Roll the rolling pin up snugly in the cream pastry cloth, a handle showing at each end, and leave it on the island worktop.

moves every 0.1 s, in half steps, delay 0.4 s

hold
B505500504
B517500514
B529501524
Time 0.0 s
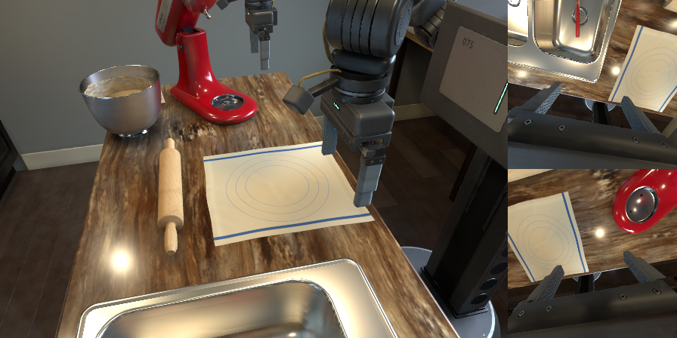C538 R500589473500600500479500598110e554517509 L530585347500600500479500598110e593515339

L492506493 B533501526
B524500518
L498500499
L512490512
hold
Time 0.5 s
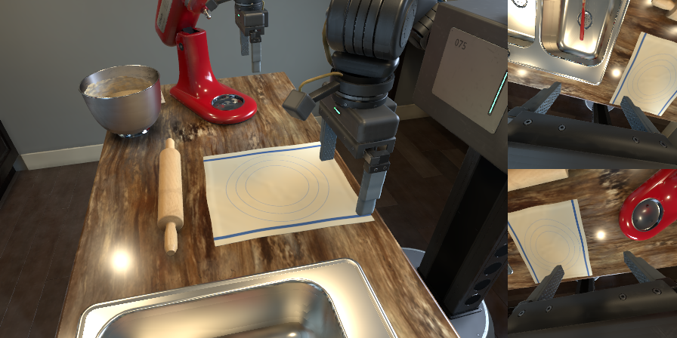C538 R492589464499600500474500597110e545517503 L528584340500600499474500597110e591515336

hold
hold
hold
hold
hold
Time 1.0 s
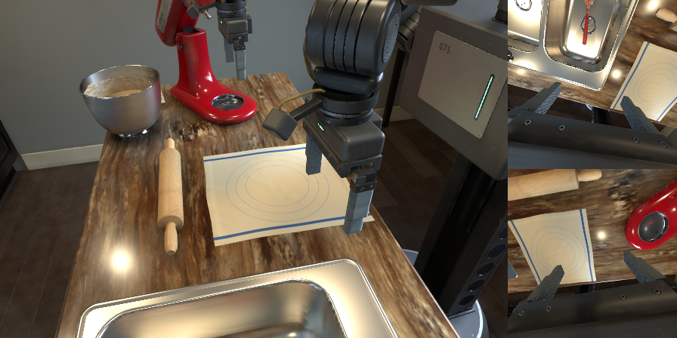C538 R486589460500600500472500596110e538516500 L525584336500600500472500596110e590514331

hold
hold
R501504494501492503460 L513504510500510500460
R482518481500482504460 L510520517500520500460
R471528472501474507460 L512530527500528500460
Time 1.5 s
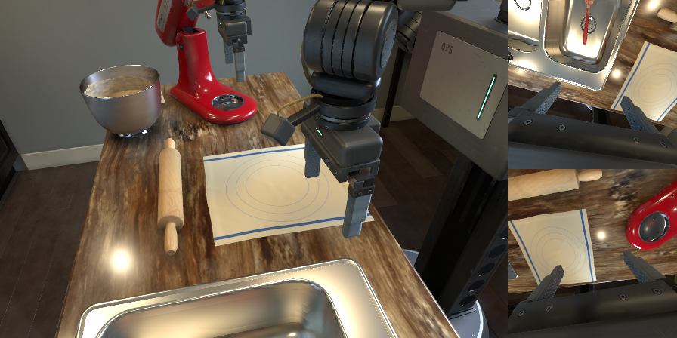C538 R485590459501600500472500596110e537517498 L523586335501600500472500596110e588515332

R471528470501470509467 L520530535500534500460
R476526470502468512500 L526528540500536500460
R477526468502466512500 L530528541500538500460
R475528467502466512500e485522485 L526530540502538501468
R470528468500466511500e483524488 L524532536501538498500
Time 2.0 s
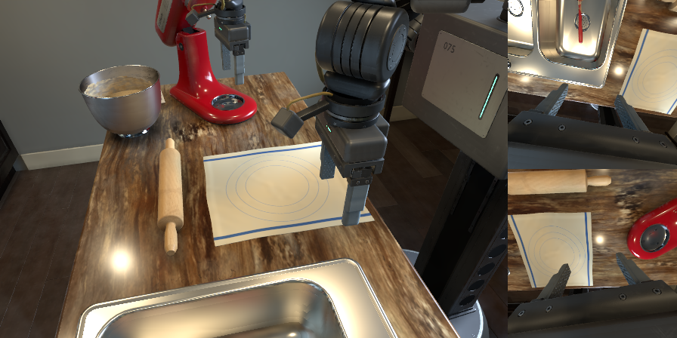C538 R482593455496600500459498591077e536518496 L527589340500600500487500599079e590515330

R469530467500466511500e483526488 L523534538501538498500
R470528468502466512500e481528488 L524532541500538500500
R475528467502466512500e479532489 L526530540502538501500
R475526467502466512500e481532489 L527530538502538501500
R473528467500466511500 L527532538500538500500
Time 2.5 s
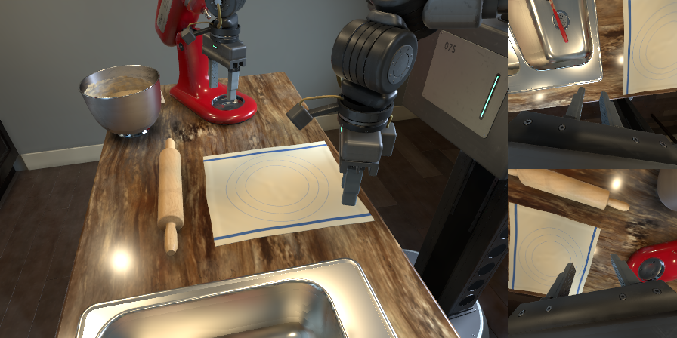C538 R476600447487599499434492575066e532523491 L534597350500600499521501598028e592516326

R471528466500466511500 L525532539500538500500e492500509
R471530466502466512500e486530487 L524532541500538500500
R473528467502466512500e484532487 L525530539500536500500
R473528467502466512500 L525530539500536500500
R473528467502466512500 L525530539501538498500
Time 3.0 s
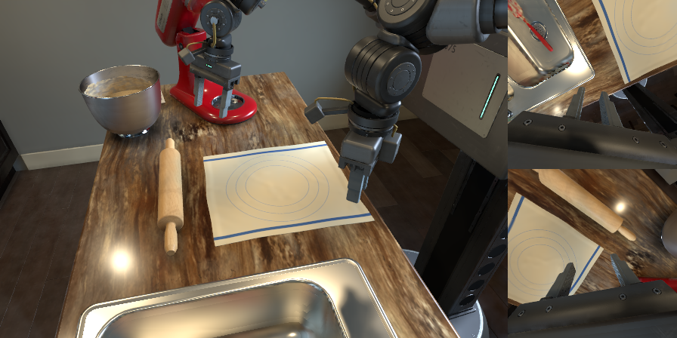C538 R468608438478597494415484551066e528531487 L541605360500600500553501585028e591518325

R473528467500466511500e486534487 L526532540501538498500
R474528465500466511500 L525532539502538501500
R473528467500466511500 L526532540500538500500
R474528465502466512500 L525530539500538500500
R476528466502466512500 L525530539500538500500
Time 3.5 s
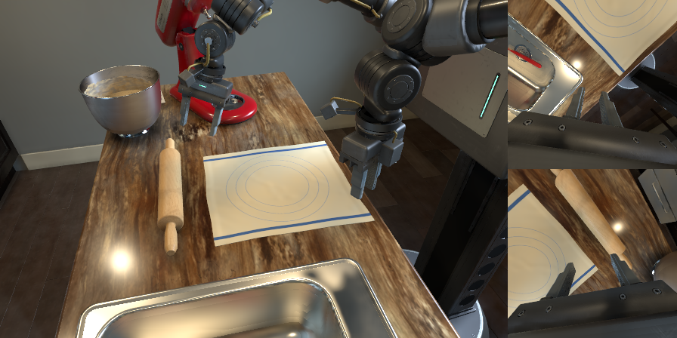C538 R461615430471595488406475522066e524538483 L547614371500600500579500562028e587519328

R476524466500468511500e489536484 L525530537500536500500
R479520473501474509500 L520524530500528500500
R484516482499480506500 L514518523500522500500
R493508491500490504500 L508510512502512501500
L505504504
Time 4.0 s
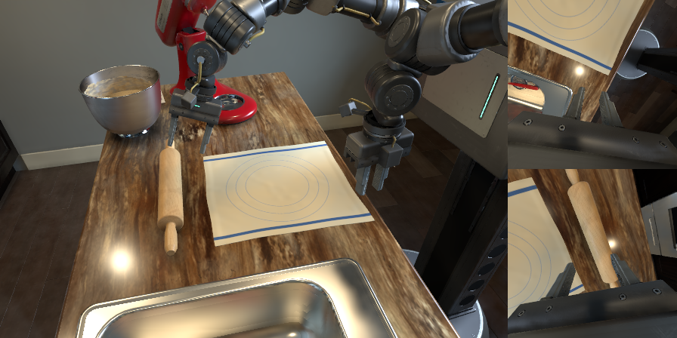C538 R454623420468592479406466493066e522546478 L554622381500600499595500532028e582521333

hold
hold
R499500502
hold
hold
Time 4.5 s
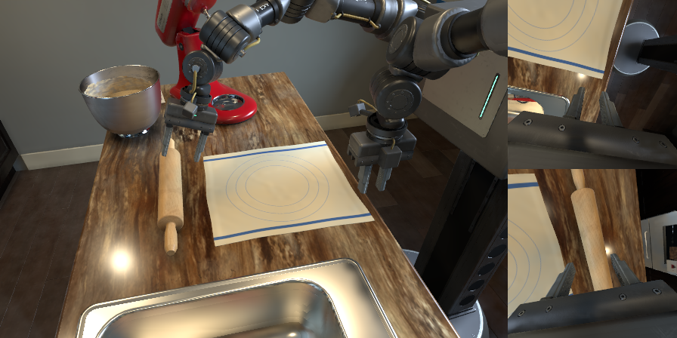C538 R452626417467591476409462482066e521551476 L556625385499600500598501519028e578523336

L498498499
hold
hold
R500500500
hold
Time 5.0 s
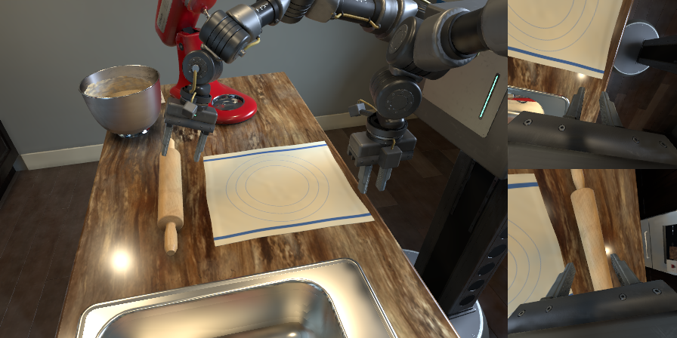C538 R452626417467591476409462482066e521551476 L556625385499600500598501519028e578523336

R495510496
R486528492
R478548486499500497500
R473558482
R475560483
R480556487
R483546488
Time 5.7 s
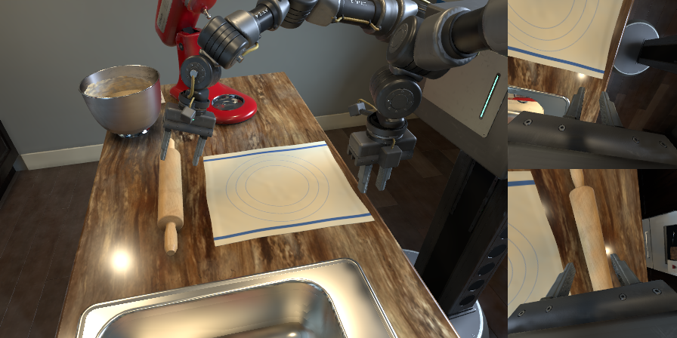C538 R450629416467591476409462482066e520554474 L556625385499600500598501519028e578523336

R487536490
R491524492
hold
hold
hold
